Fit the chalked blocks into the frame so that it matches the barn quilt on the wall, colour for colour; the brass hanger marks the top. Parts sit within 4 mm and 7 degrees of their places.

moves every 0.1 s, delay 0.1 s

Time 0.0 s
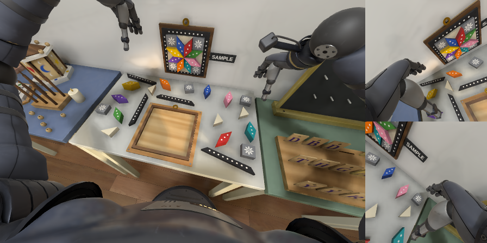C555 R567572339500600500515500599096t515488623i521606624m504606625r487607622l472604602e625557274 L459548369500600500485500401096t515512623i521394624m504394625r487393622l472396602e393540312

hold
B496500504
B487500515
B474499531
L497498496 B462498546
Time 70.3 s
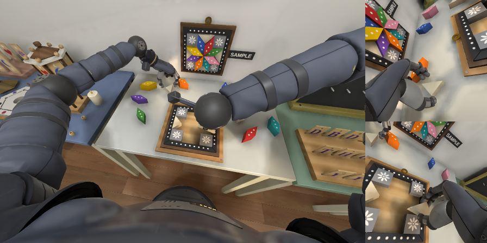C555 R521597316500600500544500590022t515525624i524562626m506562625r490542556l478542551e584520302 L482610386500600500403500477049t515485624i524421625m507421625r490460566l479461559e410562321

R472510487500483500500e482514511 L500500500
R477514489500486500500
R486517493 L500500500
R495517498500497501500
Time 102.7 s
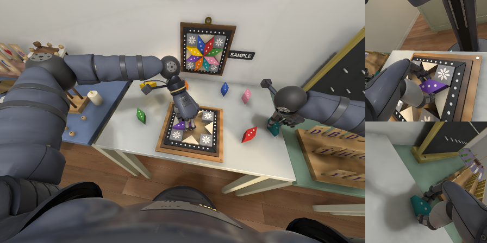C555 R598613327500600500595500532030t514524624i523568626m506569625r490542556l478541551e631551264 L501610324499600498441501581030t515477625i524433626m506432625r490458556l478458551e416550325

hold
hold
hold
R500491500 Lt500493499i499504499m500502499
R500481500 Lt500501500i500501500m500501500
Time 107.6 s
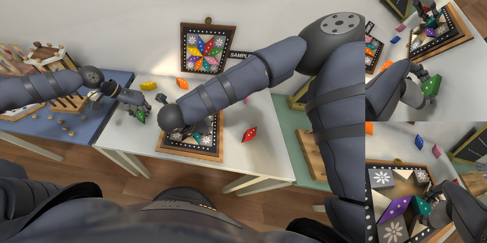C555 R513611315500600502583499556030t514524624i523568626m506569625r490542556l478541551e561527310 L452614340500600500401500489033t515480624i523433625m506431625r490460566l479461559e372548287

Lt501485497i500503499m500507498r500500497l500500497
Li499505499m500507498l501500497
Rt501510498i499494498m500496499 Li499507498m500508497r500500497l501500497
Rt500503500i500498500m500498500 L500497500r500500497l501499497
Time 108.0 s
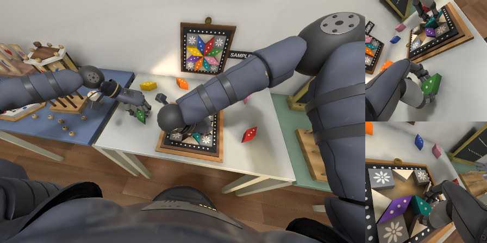C555 R513611315500600502583499556030t514524624i523568626m506569625r490542556l478541551e561527310 L452614340500600500401500489030t516476624i523431625m506432625r490460563l479461557e372548287

Rt500499500i500501500m500501500 L500494500
Rt500498500i500502500m500502500 L500491500t501487497m499508498r500500497l500500498
Rt500497500i500504500m500504500 L500490499i500505499r500499497l500500498
Rt500496500i500505500m500504500 L501486500
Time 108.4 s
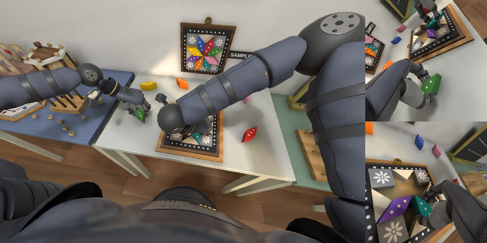C555 R513611315500600502583499556034t514522625i523570626m506571625r490542556l478541551e561527310 L452611340500600500401500489029t516477624i523432625m506433625r490460560l479460554e372548287

R500499500t500492500i500510500m500509500r500500503l500500503 L501482500
R501491500t501493500r500499504l500499503 L501479500r499499498l500499499
R501481501r500500505l501498506 L503477499500499500500
R502472503500498499500r500500504 L510479498500495500500
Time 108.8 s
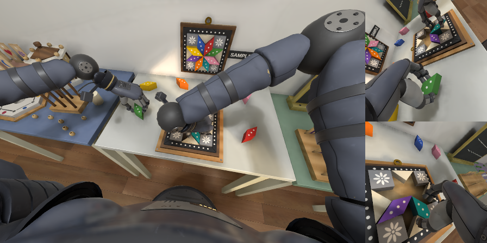C556 R513608315500600502583499556050t515514625i523580626m506579625r490542559l478541554e562526309 L452603340500600500401500489029t516477624i524432625m506433625r490459557l479460552e371547286

R504469506500494500500r500500504l500500503 L517484497499491500500t500487498r500499499l500499499
R509475514500488500500r500500502l500500502 L523487497500489500500
R514485521499484500500r500500502l500500502 L526490496500487500500
R516492524499482500500 L527493496500486500500e507490511
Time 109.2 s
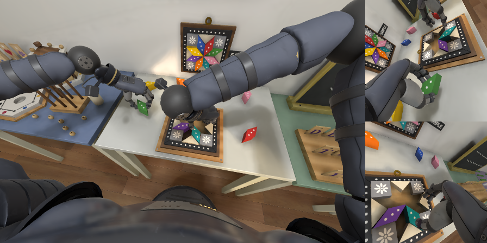C555 R516597321500600501574499568052t515513625i523580626m506580625r490542564l478540558e571518306 L461596338500600500404500473030t516477625i524432625m506433625r490458556l478458551e373544289

R516495525500481500500r500499501 L527495496500486500500
R515496524501480500500r500499501 L528496495500486500500
R515496524501480500500 L529498495500485499500
R515497524500481500500r500499501e530499487 L530498495500485499500
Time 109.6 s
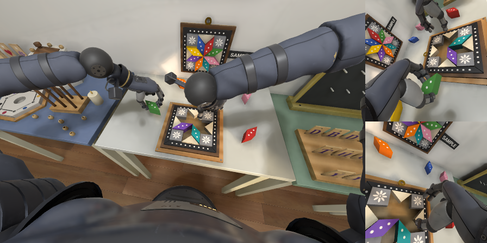C555 R522595330500600501554499584052t515513625i523580626m506580625r490541565l478539559e581518302 L471595337500600500410500456030t516477625i524432625m506433625r490458556l478458551e376541293

R516498524500481500500e529500486 L530498495500484500500
R516498524500481500500 L531498495500484500500
R516498524500481500500 L531499495500484499500
R515499525500481500500 L532500495500483499500e533490528
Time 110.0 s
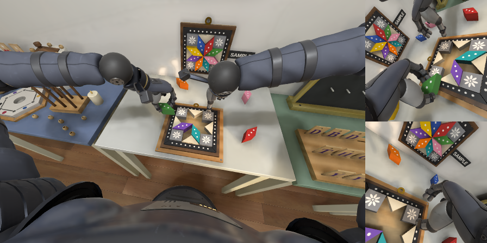C555 R529594341500600500529500596052t515513625i523580626m506580625r490540566l478540559e594518297 L484594335500600500422500437029t516477625i524432625m506433625r490458556l478458551e385537303

R515499524501481500500 L532500495500483500500
R515499524501481500500 L533501495500483500500
R516500524500481500500e518507489 L534501494500482500500
R515501524500481500500e515506491 L534502494500482500500
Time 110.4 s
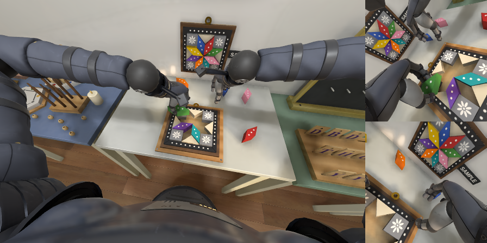C555 R535593351500600501501499600052t515513625i523580626m506580625r490540566l478540559e604522292 L498594332500600500440500420029t516477625i524432625m506433625r490458556l478458551e400533315

R515500524500481500500e512507493 L534503495500482500500
R515501524500481500500e510509495 L534505495500482500500
R515501524501480500500e507509497 L534506495500482499500
R516501524501480500500e506512499 L531508495500484499500
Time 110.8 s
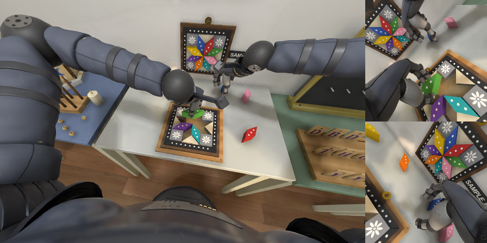C555 R541594361500600500473500596052t515513625i523580626m506580625r490540566l478540559e609525289 L512596330500600500463500407029t516477625i524432625m506433625r490458556l478458551e423532325

R515501524500481500500e504516502 L526510495500487500500
R515502524500481500500e501518505 L517513497500491500500
R515503524501480500500 L508514499500495500500
R514504523501480500500 L502510500
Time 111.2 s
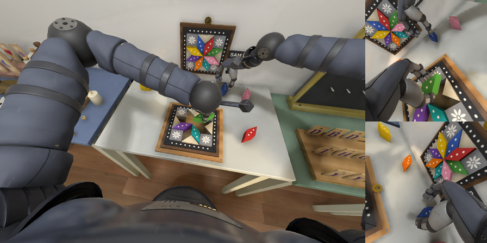C555 R548595372499600500448500585052t515513625i523580626m506580625r490540566l478540559e610531289 L522601329500600500480500402029t516477625i524432625m506433625r490458556l478458551e440534328

R514505522500480499500
R514506521500481499500
R514509520501482499500
R511517516501485500500
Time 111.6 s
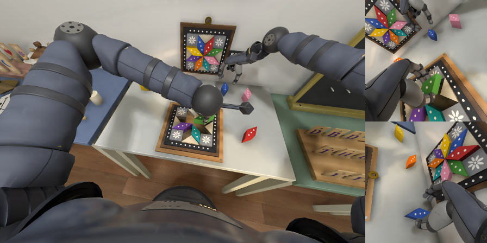C555 R554597381500600499426500567052t515513625i523580626m506580625r490540566l478540559e607541294 L522602328500600500480500402029t516477625i524432625m506433625r490458556l478458551e442536329

R507524512501489500500
R504525508
R502520506
R501511503500500499500
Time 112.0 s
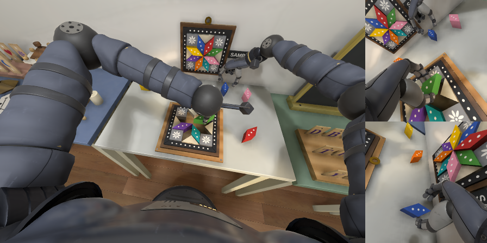C556 R557606386499600500418500557052t515513625i523580626m506580625r490540566l478540559e602550299 L522602328500600500480500402029t516477625i524432625m506433625r490458556l478458551e442536328

hold
R500500500
hold
R500501500t500504500i500496500m500496500
R500506500t500505500i500495500m500495500e499500501 L500502500500500502500
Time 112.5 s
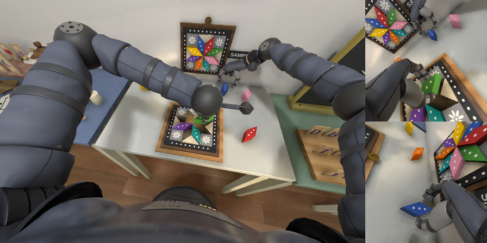C555 R557608386500600500418500557052t515513625i523580626m506580625r490540566l478540559e600552300 L522602329500600500480500402029t516477625i524432625m506433625r490458556l478458551e442536329

R500512500t500505500i500495500m500495500e498503502 L500504500500500503500
R500512500t500505500i500495500m500495500 L500508500
R500510500t500504500i500494500m500495500 L500512500
Rt500504500i500494500m500495500 L500514500
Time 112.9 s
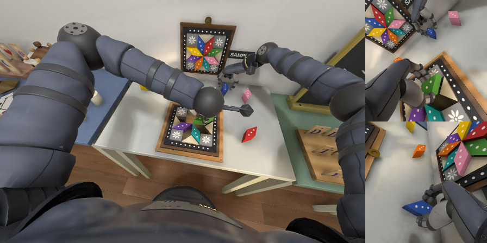C555 R557613386500600500418500557040t515519625i523574626m506574625r490540566l478540559e600553300 L522605329497600500480500402029t516477625i524432625m506433625r490458556l478458551e443536329

Rt500505500i500494500m500495500 L500514499t499487497i499506499m501507498r500499500
Rt500505500i500494500m500495500 L501510500
R500500499t500501500i500494500m500495500 L502506500
Rt500504499i500498499m500499499 L502503500500501500500
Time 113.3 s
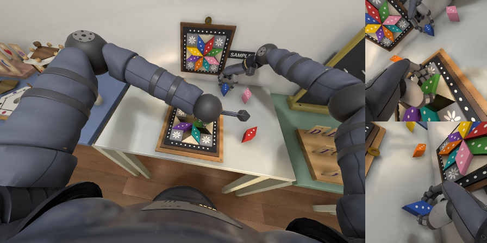C555 R557613386500600500418500557032t515522625i524568626m506569626r490540566l478540559e600554300 L523610329498600500480500402029t514477625i524432625m507432626r490457556l478458551e444540329

Rt500510498i500497499m500498499r500500498l500500499 L501501500
Rt501516496i499496498m500496498r500500497l501500497
Ri499494498
Ri499492498m500493498r500500497 L500500500t502487497i499505499m499508497
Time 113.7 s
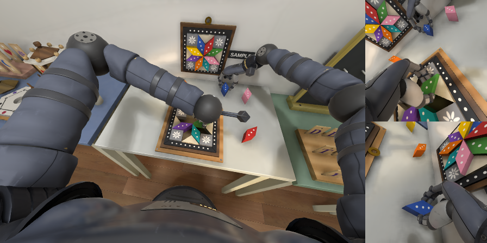C555 R557613386500600500418500557030t515524624i524568626m506569625r490540564l479540557e600554300 L523611329497600500479500402029t514477624i524432625m507432626r490457556l478458551e445540329

Rr500500497l500500498
R500499500l500500498 Lt501490498i499504499m499506498
R500497500r500500497l500501498 Lt500497500i500501500m500502500
R500493500 Lt499501500i500499500m501499500
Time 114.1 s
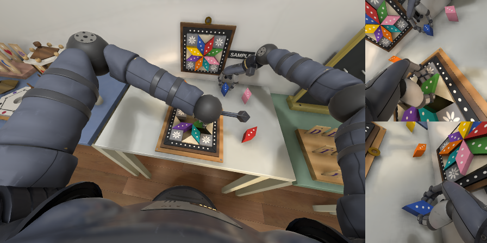C555 R557613386500600500418500557030t515523624i524568625m506568625r490540561l479540555e600554300 L523611329498600500479500402030t515477625i523432625m506432626r490457556l478458551e445541329

R499490500t502514497r500501497l500501498 Lt499502500i500498500m501497500
R499488500 Lt499503500i500497500m501496500
R499484498 Lt500504500i500496500m500496500
R499480495r499501499l500501498 L500498500t500509500i500490500m499489500r500501502l500501501
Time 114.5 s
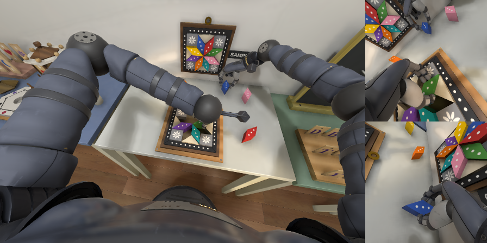C555 R557609386500600500418500557030t516523624i524568625m506568625r490541558l478541553e600552300 L523611329498600500479500402036t514480625i523429625m508429626r490457556l478458551e445541329

R498476492 L500490500t501507500r500502506l501502505e499490499
R494475489500498500500 L499481500r500501504l500501504
R486479484500496501500r500501499e508486494 L496471503t500501500m500498500r500501503l500501503
R478484480500495501500e508487493 L489467509r500500502l500500502
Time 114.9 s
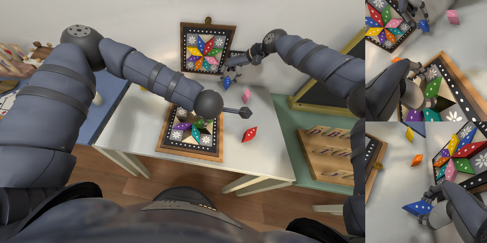C555 R554599381500600500417500555030t516523624i524568625m506568625r490542557l478542551e604546297 L522604329498600500479500402053t515487625i523420625m507419626r490459561l478460555e443536329

R473489477500493500500 L476473521
R471492476500493500500 L464483531r500500502
R468495474500492500500 L459490537m500500499r500500502l500500502
R467496472500492500500 L458494538500499499500r500500502
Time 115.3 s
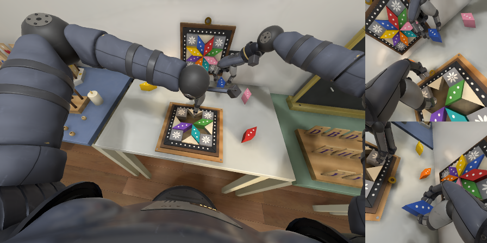C555 R544595373500600501412499548030t516523624i524568625m506568625r490542556l478542551e606543295 L512595339498600500479500402053t515487625i523420625m507419626r490459563l478460557e431532327

R467498469500492500500e501493498 L458496537r500500502e454502486
R467499467499492501500e500492499 L457497537l501500501e458501484
R466501466499492501500 L457498538r500501501e461502483
R464502466500491500500 L457499538r500501501
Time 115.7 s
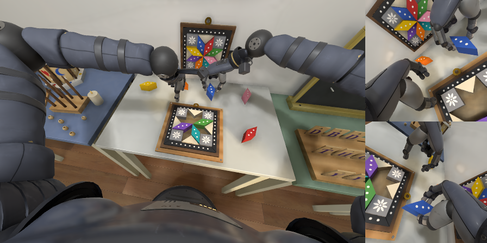C555 R528595358499600500407499536030t516523624i524568625m506568625r490542556l478542551e606540295 L492594357499600500480500402052t515487625i523420625m507419625r490459565l479460559e408533320

R464504465500491500500 L458501538l500501501
R465505466500491501500 L458502537
R469508469500492501500e491497506 L458503537500499499500
R474511474500494500500e490500507 L458503537
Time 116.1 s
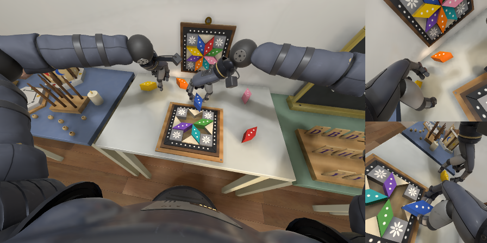C555 R514596345499600501403499525030t516523624i524568625m506568625r490542556l478542551e604540296 L476594371499600500480500402052t515487625i523420625m507419625r490460566l478461560e399536315

R483514483499496500500e492503506 L458506537
R492515492 L460509536
R497510498 L467516529
L476521521
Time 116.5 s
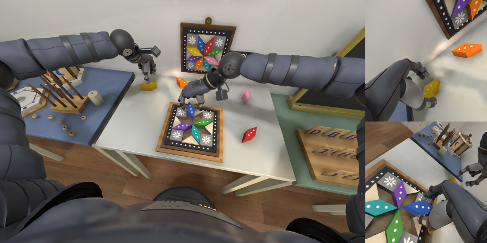C556 R508602339499600500402499520030t516523624i524568625m506568625r490542556l478542551e601541299 L457599388500600499481499402052t515487625i523420625m507419625r490460566l478461560e392540311

L488522511e500508501
L496519503e501504501
R501500500 L501511499
hold
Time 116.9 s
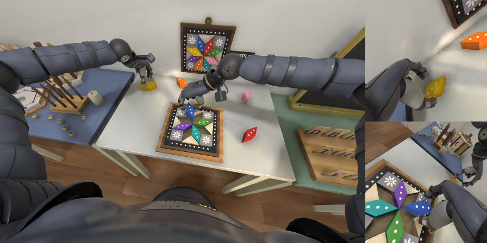C555 R508602339499600500402499520030t516523624i524568625m506568625r490542556l478542551e601540299 L454606391500600499481499402052t515487625i523420625m507419625r490460566l478461560e392542311

L501499500
hold
L500501500t500496499i500504500m500504500
R500502499501499500500 L500507500t500495499i500505500
R500504499502498500500 L500513500t500495500m500505500
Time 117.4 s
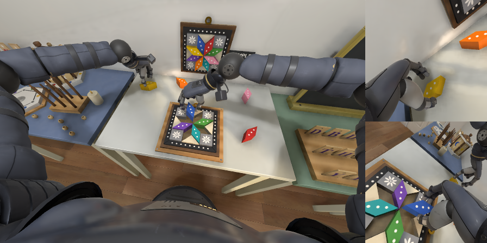C555 R508602339499600500402499520030t516523624i524568625m506568625r490542556l478542551e601541299 L454606391500600500481500402049t515485624i523422625m507421625r490460566l478461560e393543311

R500506500 L500513500t500496500i500505500m500504500
R500507500 L500509500t500496500i500505500m500504500
R500505499 Lt500496500i500505500m500504500
R501502497 Lt500496500i500505500m500504500
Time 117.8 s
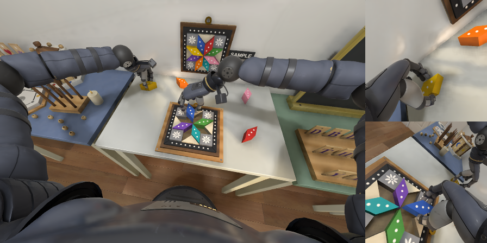C556 R508604339499600502402499518030t516523624i524568625m506568625r490542556l478542551e601542299 L454611391499600500481500402039t515481624i523427625m507426625r490460566l478461560e393545312

R501501497 L500500500t500496500i500505500m500504500
R501503498 Lt500496500i500505500m500504500
R500509499 L500500500500500499500t500501500i501500500m500504500
R500514500 Li500499500m500504501
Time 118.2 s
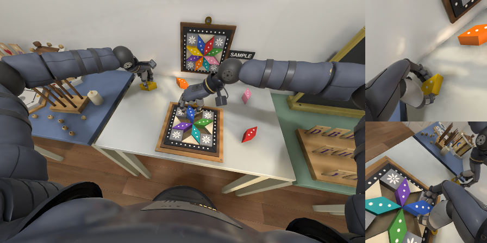C555 R508606338499600502402499518030t516523624i524568625m506568625r490542556l478542551e601543299 L454611391500600500481500402032t515478625i524432626m507431625r490460566l478461560e393545312

R500512501 Lt501495499i500503499m500501500
R499506502 Lt501489498i499506499m500502499r500499498l501499498
R499502502 Lt501484497i499508498m499504498r500500497
R500501501 Ll501499497
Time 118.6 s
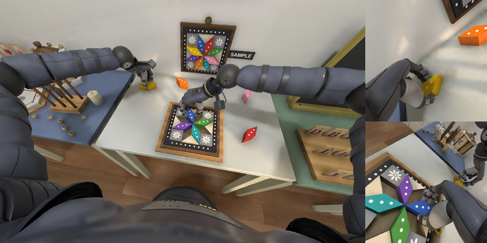C555 R508610338499600501402499518030t516523624i524568625m506568625r490542556l478542551e601545299 L454611391500600500481500402031t515478624i524432625m507431625r490460566l479461559e393545311

Li499508498m499505498r500500497
R500500500 Lm500506498r500500497l500500498
Lr500500497l500500498
hold
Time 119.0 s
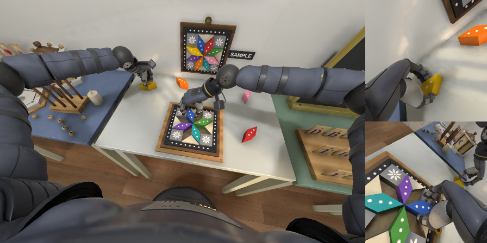C555 R508610339499600502402499518030t516523624i524568625m506568625r490542556l478542551e601545299 L454611391500600500481500402029t514477624i524432625m506432625r490460561l479460556e393545311

Rt501510498i499494499m500495498r500501500 L500498500m500505498r500500497l500499498
Rt500503500i500498500m500498500 L500491499
Rt500499500i500501500m500501500r500499500 L500482499r500499497l500499498
Rt500498500i500502500m500502500r500499500 L500471500
Rt500497500i500504500m500504500 L502464498l500499498
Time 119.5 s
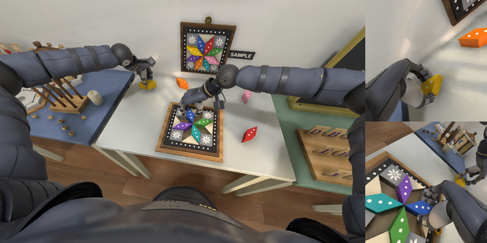C556 R508610339499600502402499518032t516522625i524568626m506568626r490543556l478542551e601545299 L454608391500600500481500402029t514477624i524432625m506432625r491460558l479459553e392544311

Rt500496500i500504500m500505500 L512466485500505500500r499499499e496485495
R500498500t500492500i500510500m500510500r500500503l500498504 L524474471500511500500e495487494
R500491499t500494500r500499504l500499503 L530484462500514500500e495491494
R501482499r500499507l501498506 L533491459500515500500r500498499l500500499
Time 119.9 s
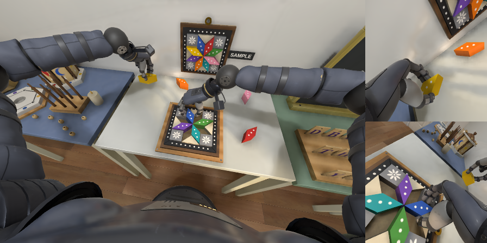C555 R508610339499600501402499518046t515516625i524576626m506577626r490542558l478541553e601545299 L461594383501600500471500404029t514477624i524432625m506432625r490458557l478458552e390538308

R504472499e505482495 L534495458500515500500
R511468496500501499500r500499504l500500503e510480491 L534497458499515500500
R526473489499504499500r500500502l500500502e523485481 L534498458499515500500
R541483483499506500500r500500502l500500502e535491470 L534499459500515500500
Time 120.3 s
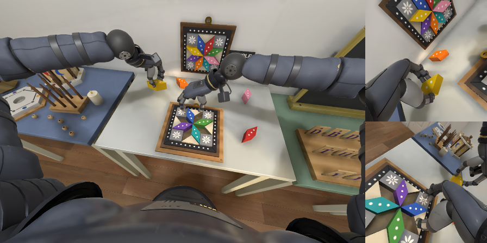C556 R510600338499600502402499519051t515514624i524580626m506580625r490540564l479539557e603539297 L473592367500600500453500412029t514477624i524433625m506432625r490457556l478458551e390537308

R550490481500507500500r500500502e540495462 L535501458500515500500
R552494480500507500500e539500458 L535502458499515500500
R551498479499507500500e536502455 L534505459499515500500
R550500479499506500500 L532507460500515500500
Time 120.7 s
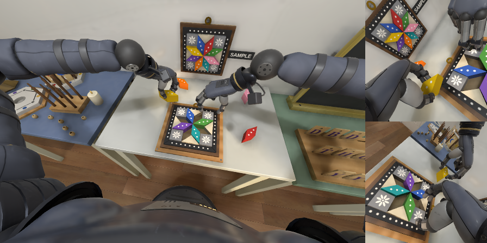C555 R529595330499600502404499528052t515513624i524580626m506580625r490540566l478539559e619537282 L487592349500600500435500424029t514477624i524433625m506432625r490457556l478458551e393536311

R550501480499506499500 L528510465500513499500
R550502480499507499500 L523512472499510499500
R550505480499507499500 L514515482499506500500
R548509481499506500500 L507515492500503500500
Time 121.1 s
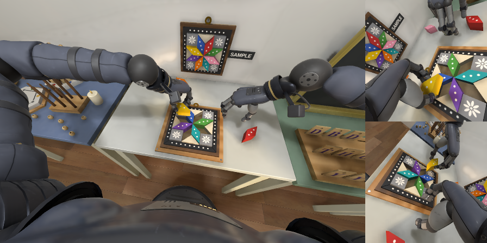C555 R553595320500600501408499539052t515513624i524580626m506580625r490540566l478539559e634542255 L500597333500600500421500439029t514477624i524433625m506432625r490457556l478458551e401538316

R538515485499505500500 L502510498
R526521489499504499500
R514522495e503503487
R505518499 L499500500
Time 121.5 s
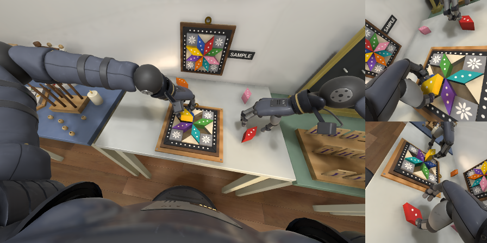C555 R567601315500600500411500545052t515513624i524580626m506580625r490540566l478539559e637546243 L501600332500600500420500440029t514477624i524433625m506432625r490457556l478458551e401539317

R500510501
R499504500
hold
hold
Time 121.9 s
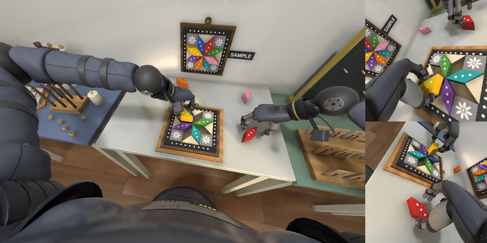C555 R568606314500600500411500545052t515513624i524580626m506580625r490540566l478539559e637546243 L501600332500600500420500440029t514477624i524433625m506432625r490457556l478458551e401539317

R500507500t500505500i500495500m500495500 L499502501499500500500
R500513500 L499504501498501499500
R500513500t500505500i500495500m500495500 L499506501
R500509500t500504500i500494500m500495500 L500507500
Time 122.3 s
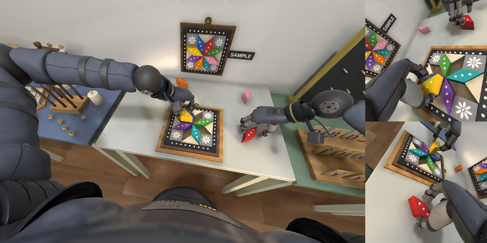C555 R568610314500600500411500545043t515518625i524575626m506575625r490540566l478539559e637547243 L501602332501600498420500440029t514477624i524433625m506432625r490457556l478458551e400540317

R500505499t500504500i500494500m500495500 L502505498
Rt499504500i500494500m500495500 L504502497e506499503
Rt499504500i500494500m500495500 L504501498e503496502
Rt500505500i500494500m500495500 L502502499
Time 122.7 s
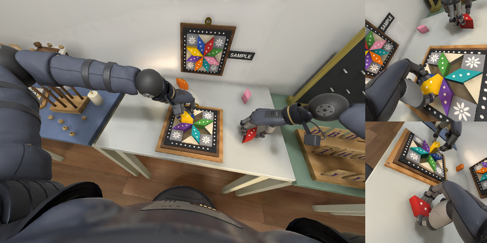C555 R568612314500600500411500545034t515521625i524569626m506570625r490540566l478539559e637548244 L502604332501600498420500440029t514477624i524433625m506432625r490457556l478458551e401541317

Rt500500499i500498500m500497500 L500508499
Rt501506499i499497499m500498499r500500499 L500513500
Rt501511497i499495498m500497498r500500497l501500498 L499513500
Rt501516497i499494498m500495498 L499507500
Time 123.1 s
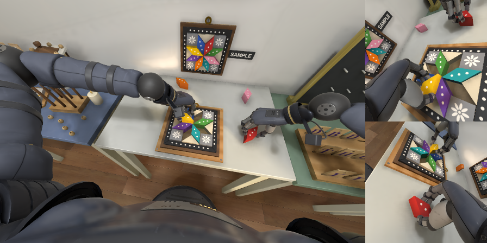C555 R568611314500600500411500545031t515521624i524567626m506568626r490540566l478539559e637547243 L502607332501600498420500440029t514477624i524433625m506432625r490457556l478458551e402542318

Rt501514497r500500497l501500497 L499503500
Ri499493498m500494498r500500497
Ri499492498r500500497l500500498
Rr500500497l500500498
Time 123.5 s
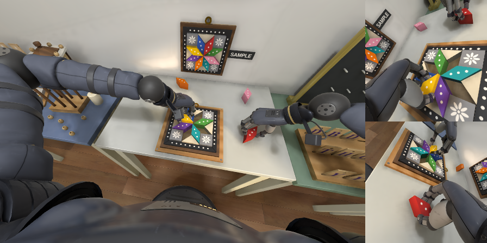C555 R568611314500600500411500545030t515523624i524567625m507568625r490540562l479539556e637547243 L502608332501600498420500440029t514477624i524433625m506432625r490457556l478458551e402543318

hold
Rr500501497l500501498 L500500500
R499499500 Lt502490498i499506499m500504499
R499494500r500501498l500501498 Lt501497500i500502500m500501500
R500487500 Lt500501500i500499500m500499500
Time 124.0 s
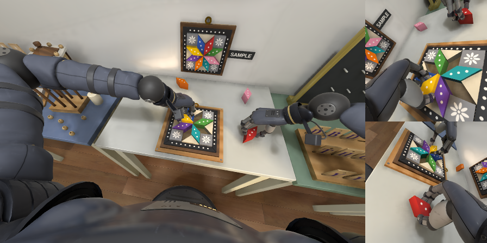C555 R568611314500600500411500545030t515523624i524567625m507568625r490541558l479540553e637547243 L502608332501600498420500440030t515477624i524432626m507432625r490457556l478458551e402543318

R500480500m499494498r499501498l500501498 Lt499502500i500498500m500498500
R499476500 Lt500503500i500497500m500496500
R493473503500499500500 Lt500504500i500496500m500496500
R486473506501498500500r500502499e497490513 L500498500t500508500i500489500m500491500r500502504l501502504
